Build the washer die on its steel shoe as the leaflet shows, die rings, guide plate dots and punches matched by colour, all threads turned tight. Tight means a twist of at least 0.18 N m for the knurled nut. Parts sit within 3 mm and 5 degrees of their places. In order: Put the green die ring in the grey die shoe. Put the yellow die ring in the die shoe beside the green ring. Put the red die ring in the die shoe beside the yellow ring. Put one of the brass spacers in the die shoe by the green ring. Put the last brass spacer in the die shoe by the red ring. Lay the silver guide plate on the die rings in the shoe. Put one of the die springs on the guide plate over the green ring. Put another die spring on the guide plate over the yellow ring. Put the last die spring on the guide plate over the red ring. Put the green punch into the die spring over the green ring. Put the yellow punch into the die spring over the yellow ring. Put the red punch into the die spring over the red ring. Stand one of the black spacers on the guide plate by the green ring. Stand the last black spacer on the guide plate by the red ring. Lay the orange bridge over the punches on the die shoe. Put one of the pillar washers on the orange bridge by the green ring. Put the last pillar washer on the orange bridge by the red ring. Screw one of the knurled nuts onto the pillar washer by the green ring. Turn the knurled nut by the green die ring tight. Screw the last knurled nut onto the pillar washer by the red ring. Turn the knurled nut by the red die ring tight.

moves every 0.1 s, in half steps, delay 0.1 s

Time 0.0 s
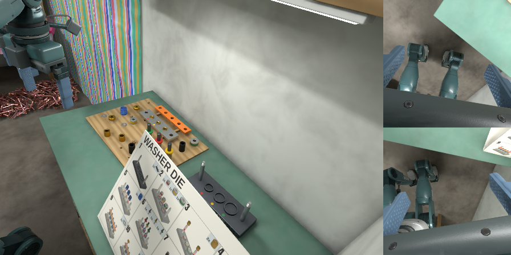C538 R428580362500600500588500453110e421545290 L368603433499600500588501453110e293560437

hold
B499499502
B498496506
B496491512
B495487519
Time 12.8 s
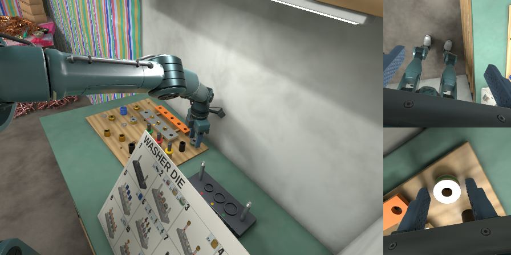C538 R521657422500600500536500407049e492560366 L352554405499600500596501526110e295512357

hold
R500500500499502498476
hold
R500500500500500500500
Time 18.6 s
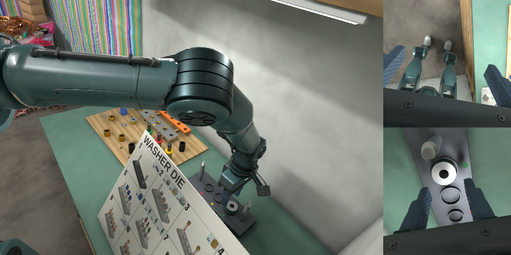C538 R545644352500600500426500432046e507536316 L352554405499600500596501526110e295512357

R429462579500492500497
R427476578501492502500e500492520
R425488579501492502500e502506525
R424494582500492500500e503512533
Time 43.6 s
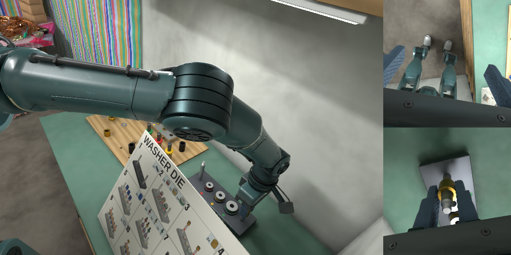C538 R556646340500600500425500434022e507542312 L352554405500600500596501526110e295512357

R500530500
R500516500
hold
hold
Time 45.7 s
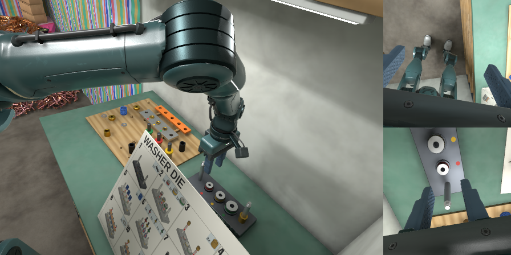C538 R531630364500600500425500434037e504524316 L352554405499600500596501526110e295512357

R417500567
R417500565e505518533
R414500564e506526534
R413500562e505532539
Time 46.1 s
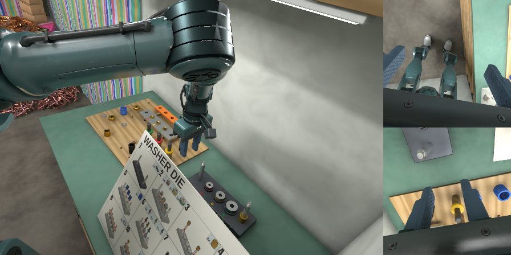C538 R511630381500600500425500434037e505526323 L352554405499600500596501526110e295512357

R412500559
R410500559
R410500555
R409500553
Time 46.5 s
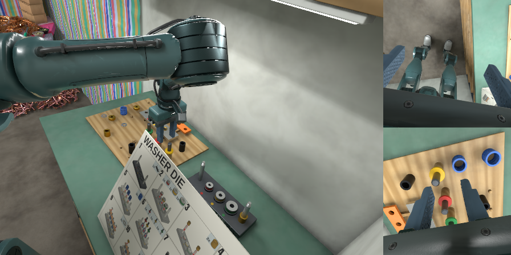C538 R494629393500600500425500434037e506533333 L352554405499600500596501526110e295512357

R408500554
R407502552
R406504550
R405508548
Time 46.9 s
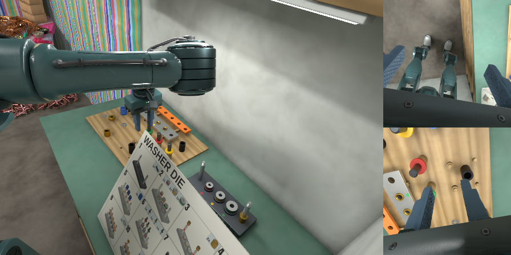C538 R471630406500600500425500434037e504545345 L352554405499600500596501526110e295512357

R405514546
R407524543
R408534540
R413548536
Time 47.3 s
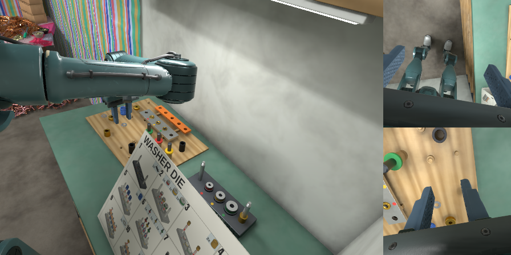C538 R453632415500600500425500434037e497559359 L352554405499600500596501526110e295512357

R431556527
R455560517
R477546507e477520518
R493522503
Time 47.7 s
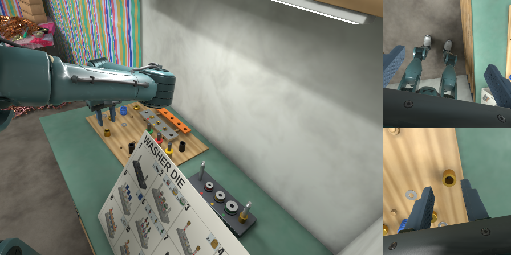C538 R436644422500600500425500434037e486570370 L352554405499600500596501526110e295512357

hold
hold
R503522501
R501542502
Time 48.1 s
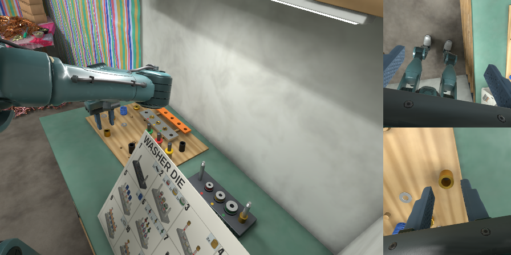C538 R435647422500600500425500434037e485571371 L352554405499600500596501526110e295512357

R500544500
R500534500
R500520500
hold
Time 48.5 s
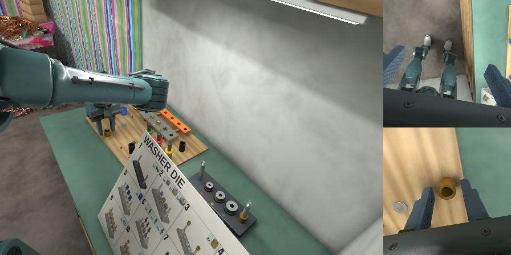C538 R435655422500600500425500434037e483574371 L352554405499600500596501526110e295512357

hold
R500498500500500500476
hold
hold
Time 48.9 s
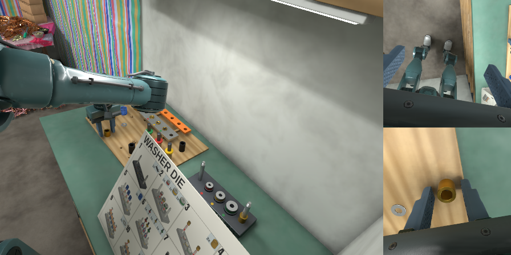C538 R435656422500600500425500434035e483574371 L352554405499600500596501526110e295512357

hold
hold
hold
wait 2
R500474500
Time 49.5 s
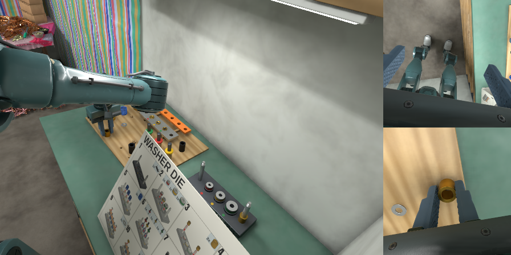C538 R435656422500600500425500434023e483574371 L352554405499600500596501526110e295512357

R504446498
R518422490
R534412482
R553414471
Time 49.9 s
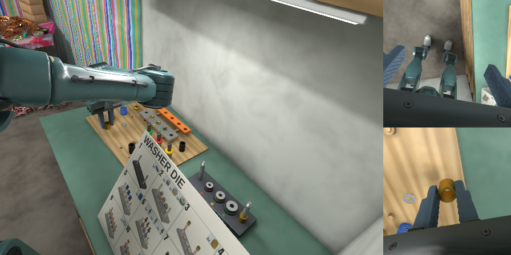C538 R437644421500600501425500434023e487570369 L352555405500600499596501526110e295512357

R568426465
R578442459
R585456454
R590470451
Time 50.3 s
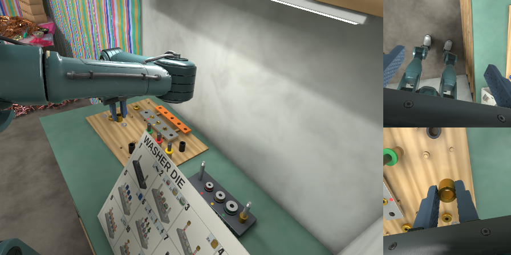C538 R452629413500600501425500434023e498557358 L352554405500600499596501526110e295512357

R593482453
R595492452
R596498449
R596500449
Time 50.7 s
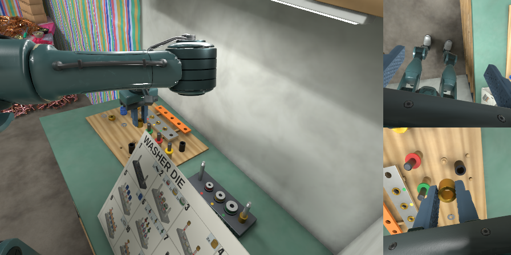C538 R470625404500600500425500434023e505543343 L352554405500600499596501526110e295512357

R597500451e505452439
R597500451
R596500449
R596500449499500498500
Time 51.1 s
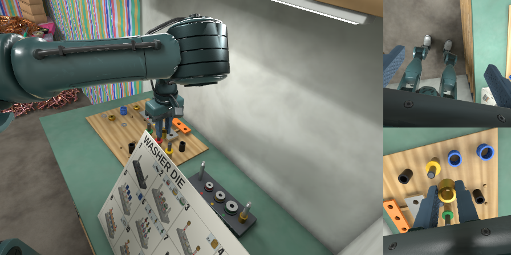C538 R494625392499600500425500434023e506532330 L352554405500600500596501526110e295512357

R596500449
R596500449
R592498451
R580498458
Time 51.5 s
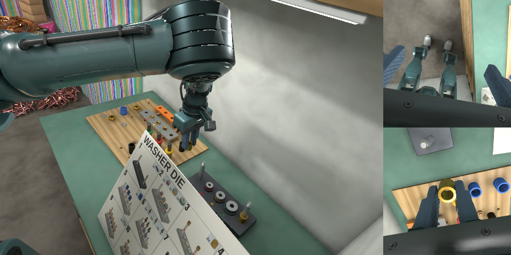C538 R515625380500600500425500434023e505525322 L352554405500600500596501526110e295512357

R562500467
R534500482
R511500495
hold
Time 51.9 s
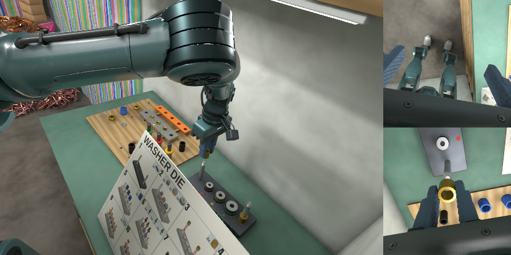C538 R526625375500600500425500434023e505525318 L352554405499600500596501526110e295512357

R500500500
R500502500
R499516498
R497532499
R497532499
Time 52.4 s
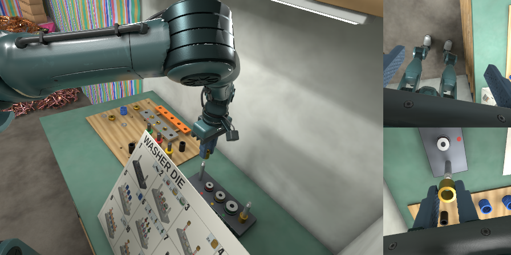C538 R526627374500600500425500434023e505525319 L352554405499600500596501526110e295512357

R500526500
R500522500
R500522500
R500524500e504516509
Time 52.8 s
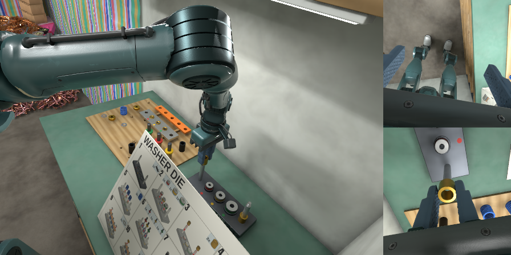C538 R526632374500600500425500434023e506528322 L352554405499600500596501526110e295512357

R500532500e504520509
R500542500
R500552500
R500556500
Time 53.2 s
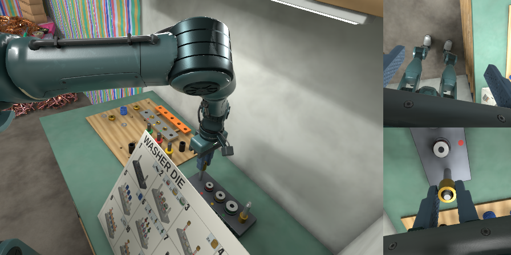C538 R526640374500600500425500434023e506532325 L352555405499600500596501526110e295512357

R500554500
R500544500
R500532500
R500516500
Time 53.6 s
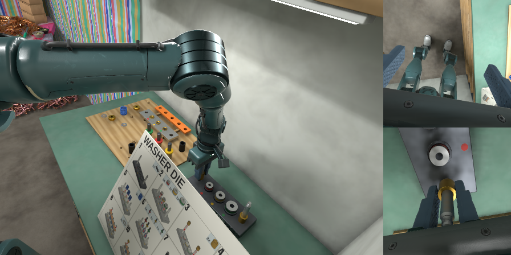C538 R526650374500600500425500434023e507538331 L352554405499600500596501526110e295512357

hold
hold
R500500500500500500511
hold
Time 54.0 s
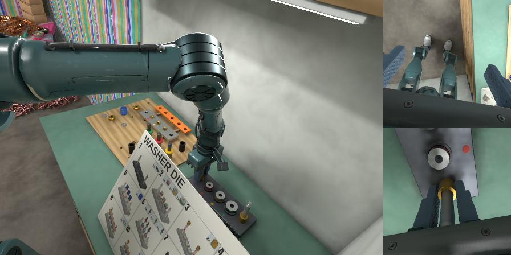C538 R526653374500600500425500434023e507539333 L352554405499600500596501526110e295512357

hold
hold
R498482501
R497452503
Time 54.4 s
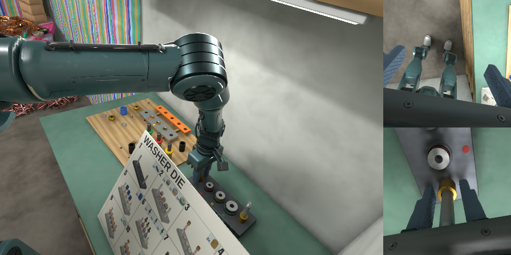C538 R526654374500600500425500434034e507539333 L352554405499600500596501526110e295512357

R484432518
R462428544
R445440564500500500534
R433456573
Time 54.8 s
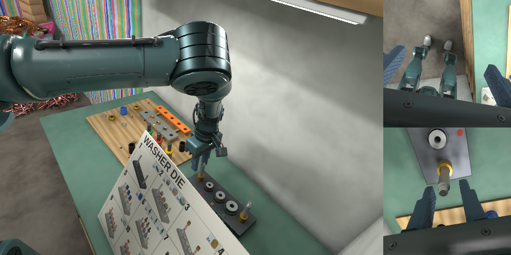C538 R522641379500600500425501434034e506533328 L352554405499600500596501526110e295512357

R428472576e502526525
R424482577
R423490580
R424496582
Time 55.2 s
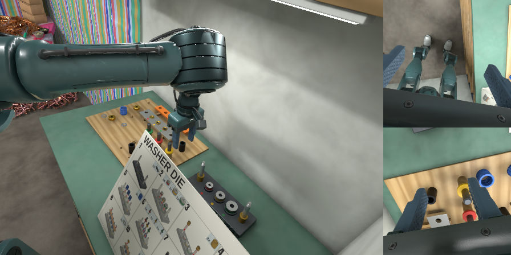C538 R506633395501600500425501434060e506536333 L352554405499600500596501526110e295512357

R430498586
R436500590
R444502595
R453504600
